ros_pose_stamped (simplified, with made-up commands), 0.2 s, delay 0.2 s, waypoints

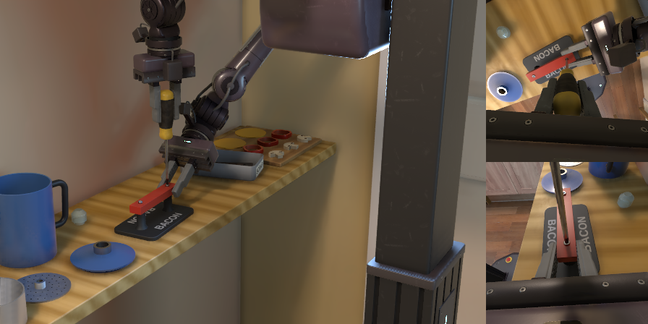R 431 -59 902, -7 83 -55, 100 9 -1, 25. L 430 -52 1061, 0 0 -100, -45 -89 0, 28. Base. Camera -477 1168 1500, 48 -81 -33, -86 -52 1
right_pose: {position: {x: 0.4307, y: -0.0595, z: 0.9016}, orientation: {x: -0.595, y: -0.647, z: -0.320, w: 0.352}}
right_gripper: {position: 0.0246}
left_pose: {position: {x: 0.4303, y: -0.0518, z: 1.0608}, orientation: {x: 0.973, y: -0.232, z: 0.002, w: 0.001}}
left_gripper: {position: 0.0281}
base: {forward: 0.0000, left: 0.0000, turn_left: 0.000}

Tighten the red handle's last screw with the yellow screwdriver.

right_pose: {position: {x: 0.4312, y: -0.0595, z: 0.9009}, orientation: {x: -0.591, y: -0.652, z: -0.317, w: 0.354}}
right_gripper: {position: 0.0005}
left_pose: {position: {x: 0.4302, y: -0.0513, z: 1.0740}, orientation: {x: 0.974, y: -0.226, z: 0.001, w: 0.002}}
left_gripper: {position: 0.0002}
